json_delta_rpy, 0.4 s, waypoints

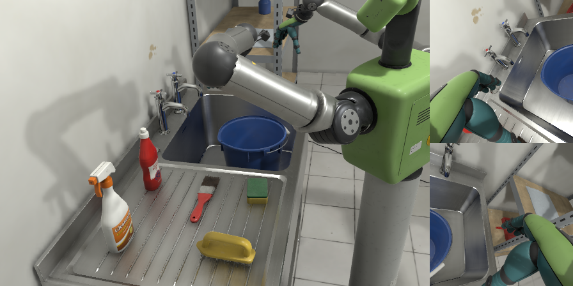R 629 -181 1183, 0 0 -100, 100 8 0, 96, tips 15 -12 123, 21 106 124, 4 106 125, -13 107 122, -28 104 102. L 471 236 1197, 0 0 -100, -100 -8 0, 96, tips 15 12 123, 21 -106 124, 4 -106 125, -13 -107 122, -28 -104 102. Camera -525 956 1763, 71 -46 -53, -59 -81 -7

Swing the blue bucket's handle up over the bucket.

{"left": {"grip": 0.74, "index": {"index_x": -5.5, "index_y": 0.0, "index_z": 0.0}, "middle": {"middle_x": 1.8, "middle_y": 63.2, "middle_z": -46.1}, "ring": {"ring_x": 2.8, "ring_y": 67.8, "ring_z": -51.3}, "little": {"little_x": 7.5, "little_y": 67.4, "little_z": -28.5}}}
